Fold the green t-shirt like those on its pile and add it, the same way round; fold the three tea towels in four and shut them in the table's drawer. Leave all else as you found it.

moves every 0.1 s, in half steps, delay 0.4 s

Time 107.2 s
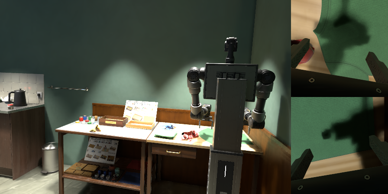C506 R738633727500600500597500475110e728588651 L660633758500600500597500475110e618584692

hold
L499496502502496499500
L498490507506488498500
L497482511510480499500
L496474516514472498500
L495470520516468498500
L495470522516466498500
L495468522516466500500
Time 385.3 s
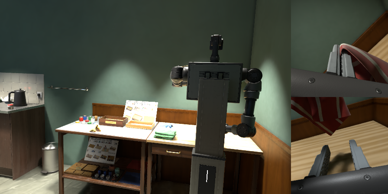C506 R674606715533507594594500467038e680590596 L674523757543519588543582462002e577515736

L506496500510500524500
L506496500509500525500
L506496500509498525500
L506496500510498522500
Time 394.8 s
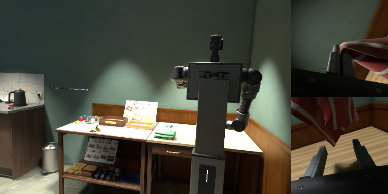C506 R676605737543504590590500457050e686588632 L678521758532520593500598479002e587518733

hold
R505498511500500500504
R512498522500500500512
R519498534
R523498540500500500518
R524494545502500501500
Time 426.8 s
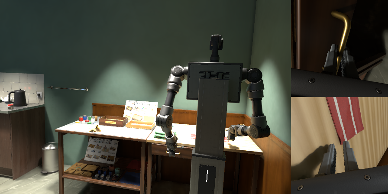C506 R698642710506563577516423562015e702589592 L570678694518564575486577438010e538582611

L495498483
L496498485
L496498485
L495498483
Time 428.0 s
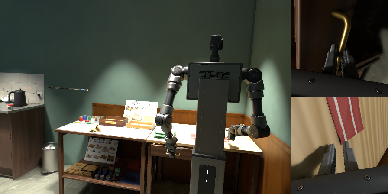C506 R698642710506563577516423562015e702589592 L568678686518564575486577438010e537579607

L496498485
L495498483
L495498483
L495498483
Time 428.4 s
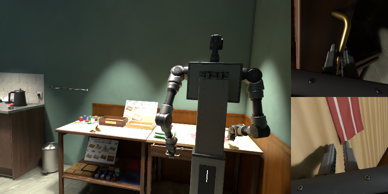C506 R698642710506563577516423562015e702589592 L568678684518564575486577438010e537579605

L495498483
L495498483
L495498483
L496498485
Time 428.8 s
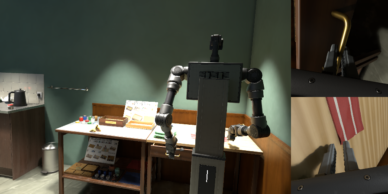C506 R698642710506563577516423562015e702589592 L567678681518564575486577438010e537578604

L496498485
L496498485
L495498483
L495498483
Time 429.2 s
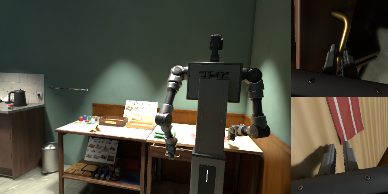C506 R698642710506563577516423562015e702589592 L567678679518564575486577438010e536577603

L495498483
L495498483
L495498483
L495498483
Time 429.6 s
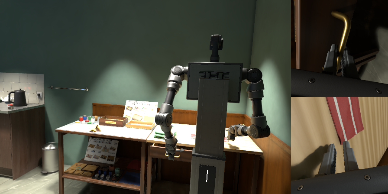C506 R698642710506563577516423562015e702589592 L566678677518564575486577438010e536577602

L495498483
L496498485
L496498485
L495498483
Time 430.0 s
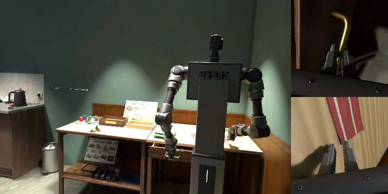C506 R698642710506563577516423562015e702589592 L566678674518564575486577438010e536576600

L495498483
L495498483
L495498483
L495498483
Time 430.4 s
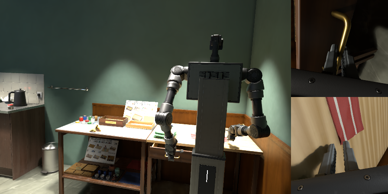C506 R698642710506563577516423562015e702589592 L565678672518564575486577438010e536575599

L496498485
L496498485
L495498483
L495498483
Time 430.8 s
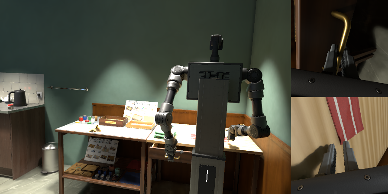C506 R698642710506563577516423562015e702589592 L565678670518564575486577438010e536575598

L495498483
L495498483
L495498483
L495498483
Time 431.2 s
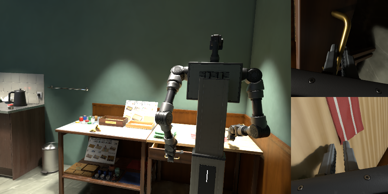C506 R698642710506563577516423562015e702589592 L564678667518564575486577438010e536574597

L495498483
L495498483
L495498483
L496498485
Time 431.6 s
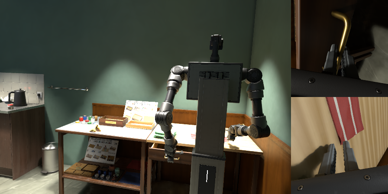C506 R698642710506563577516423562015e702589592 L563678665518564575486577438010e536573596

L496498485
L496498485
L495498483
L495498483
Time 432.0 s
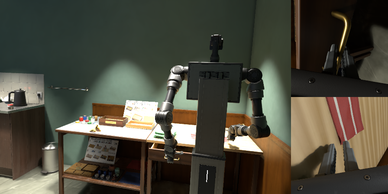C506 R698642710506563577516423562015e702589592 L563678662518564575486577438010e536573595

L495498483
L495498483
L495498481
L495498481
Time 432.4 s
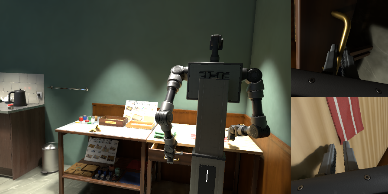C506 R698642710506563577516423562015e702589592 L562678660518564575486577438010e536572594

L495498483
L494498485
L494498485
L494498483
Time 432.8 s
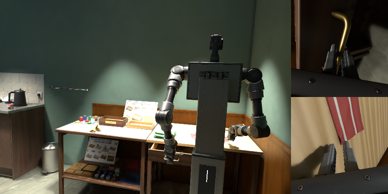C506 R698642710506563577516423562015e702589592 L562678657518564575486577438010e536571593

L494498483
L494498483
L494498483
L494498483
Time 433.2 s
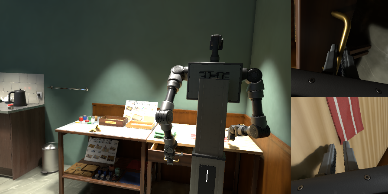C506 R698642710506563577516423562015e702589592 L561678655518564575486577438010e536571592

L494498483
L494498483
L494498483
L494498483
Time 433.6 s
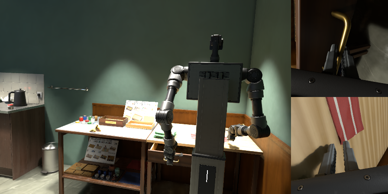C506 R698642710506563577516423562015e702589592 L561678652518564575486577438010e536570591

L494498483
L494498483
L494498483
L494498483
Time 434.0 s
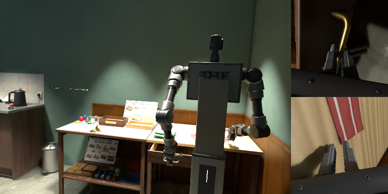C506 R698642710506563577516423562015e702589592 L560678650518564575486577438010e537570590

L494498483
L494498483
L494498483
L494498483
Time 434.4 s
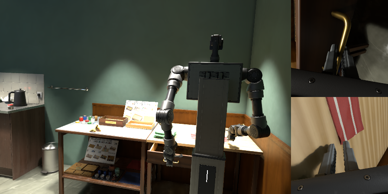C506 R698642710506563577516423562015e702589592 L559678647518564575486577438010e537569589

L494498483
L494498483
L494498483
L494498483
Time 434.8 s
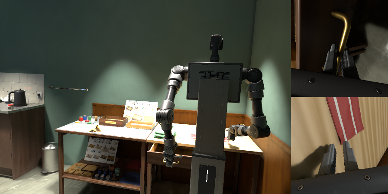C506 R698642710506563577516423562015e702589592 L559678645518564575486577438010e537569589

L494498483
L494498485
hold
hold
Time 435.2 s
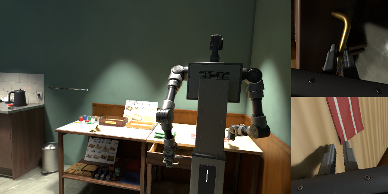C506 R698642710506563577516423562015e702589592 L558678643518564575486577438010e537568588

hold
L497498497501500502514
hold
hold
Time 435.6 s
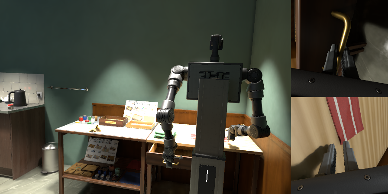C506 R698642710506563577516423562015e702589592 L558678641518564575486577438010e538568587

hold
L499498496
L497492490
L494480477500500500504
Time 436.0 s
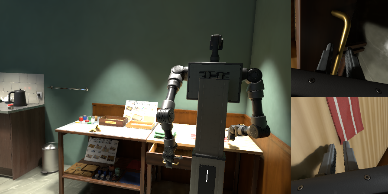C506 R698642710506563577516423562015e702589592 L558678640517564575486577438024e538568587

L491464457
L489448457495496495506
L491436482487490489500
L495430503480484487506
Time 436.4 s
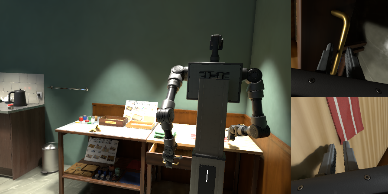C506 R698642710506563577516423562015e702589592 L557677639517564575485577438024e537567586

L495428514475480484500
L496426516475478482505
L498424515477478481500
L499438519479476483503
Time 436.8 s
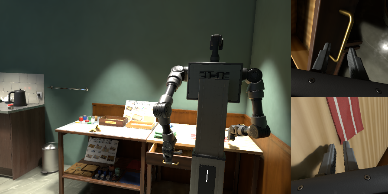C506 R698642709506563577516423562015e702589592 L555665633517568572492573432039e531557579

L502462524482472486500
L504480530484468488500
L508486529484468488500
L508486529484468488505
